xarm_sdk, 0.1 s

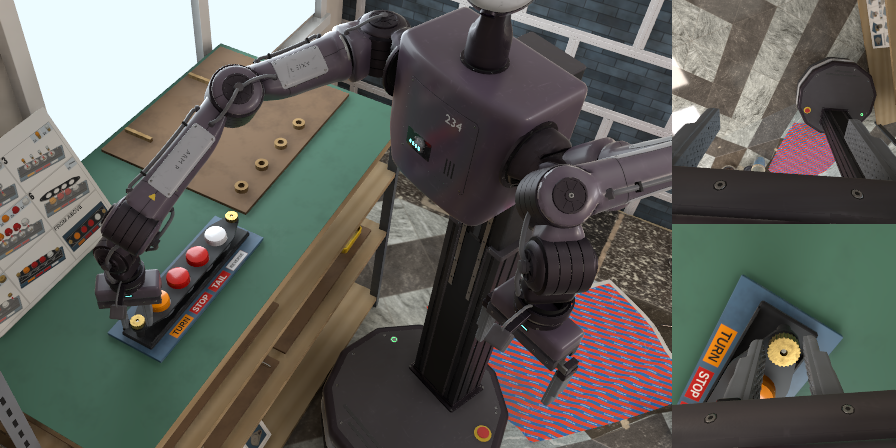R 644 -211 70, 0 0 -100, 87 -48 0, 33. L 340 384 408, 0 0 -100, 0 -100 0, 110. Base. Camera 889 632 1247, -44 -51 -74, -79 61 5
right.set_servo_cartesian([644.2, -210.8, 70.0, -179.8, 0.1, 61.0])
right.set_gripper_position(254)
left.set_servo_cartesian([340.0, 383.5, 408.2, 179.8, 0.1, 0.0])
left.set_gripper_position(850)
base.move(0.0, 0.0, 0.0)

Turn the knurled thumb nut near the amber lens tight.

right.set_servo_cartesian([643.4, -211.0, 69.6, -179.8, 0.2, 88.5])
left.set_servo_cartesian([340.0, 383.4, 408.4, 179.9, 0.1, 0.0])
